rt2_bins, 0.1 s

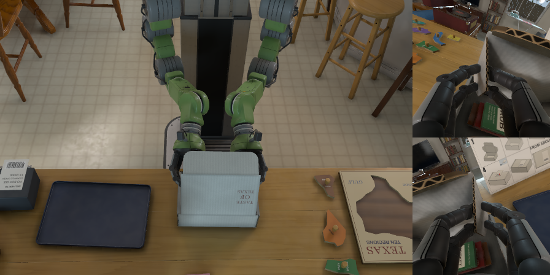R 656 -119 147, 93 -11 -34, -20 -94 -26, 0, tips 18 -8 145, 18 6 146, -18 11 145, -18 -3 144. L 659 73 146, 94 9 -34, 19 -95 27, 0, tips 18 7 145, 18 -8 146, -18 -11 145, -18 3 144. Base. Camera 1335 -118 1216, -62 5 -78, 3 100 4

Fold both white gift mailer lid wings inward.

0 124 128 124 127 113 128 255 128 128 128 128 128 128 128 128 128 128 128 128 124 128 124 129 114 128 255 128 128 128 128 128 128 128 128 128 128 128 128 128 128 128
